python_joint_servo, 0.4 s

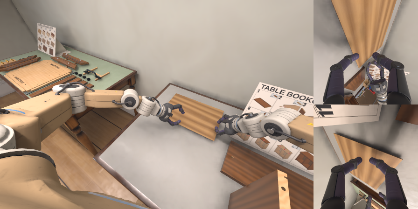R joints 85 9 -113 63 -32 -9 -36, 590 -63 57, 49 33 -80, -86 7 -50, 17, tips 0 -17 146, 0 16 147. L joints 61 40 -82 95 -23 -21 -79, 534 128 76, 59 -52 -62, 71 -5 71, 33, tips 0 25 146, 0 -24 146. Torso joints 493. Base. Head 28 44. Camera 96 40 586, 63 34 -70, 47 -88 0
right.servo_j([1.491, 0.165, -1.978, 1.107, -0.551, -0.152, -0.633])
right.gripper.move(0.017)
right.move_thumb(0.000, -0.017, 0.146)
right.move_index(0.000, 0.016, 0.147)
left.servo_j([1.064, 0.703, -1.438, 1.650, -0.395, -0.370, -1.376])
left.gripper.move(0.033)
left.move_thumb(0.000, 0.025, 0.146)
left.move_index(0.000, -0.024, 0.146)
torso.move(0.493)
base.move(0.000, 0.000, 0.000)
head.move(0.487, 0.767)

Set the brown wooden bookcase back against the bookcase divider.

right.servo_j([1.478, 0.159, -1.981, 1.092, -0.540, -0.151, -0.639])
right.move_thumb(0.000, -0.017, 0.147)
left.servo_j([1.051, 0.697, -1.444, 1.632, -0.376, -0.363, -1.393])
